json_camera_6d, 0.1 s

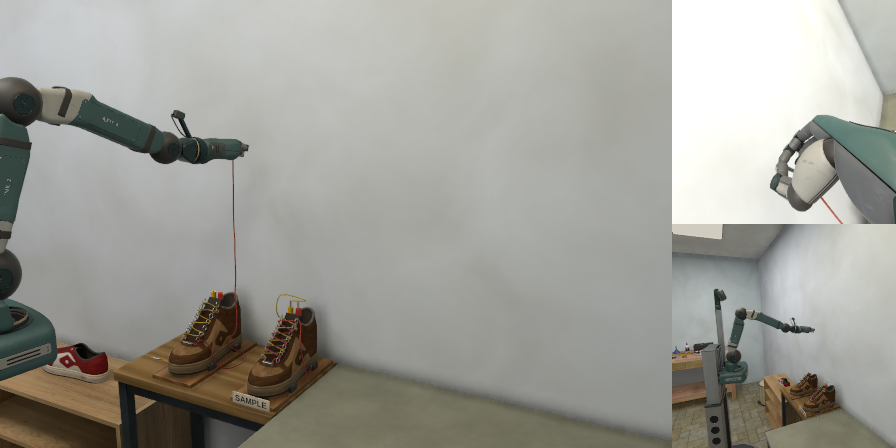R -266 -196 1825, 9 -5 99, 99 6 -9, 0, tips 18 38 106, 19 52 108, 7 44 65. Camera 876, 0 -97 -25
{"arm": {"position": [-0.266, -0.196, 1.825], "rotation": [0.056, -0.997, -0.052, 0.994, 0.061, -0.088], "gripper": 0.000, "thumb": [0.018, 0.038, 0.106], "index": [0.019, 0.052, 0.108], "middle": [0.007, 0.044, 0.065]}}

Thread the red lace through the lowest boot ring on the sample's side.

{"arm": {"position": [-0.265, -0.127, 1.843], "rotation": [0.037, -0.999, 0.034, 0.996, 0.034, -0.088], "gripper": 0.000, "thumb": [0.019, 0.042, 0.104], "index": [0.020, 0.048, 0.105], "middle": [0.007, 0.044, 0.065]}}
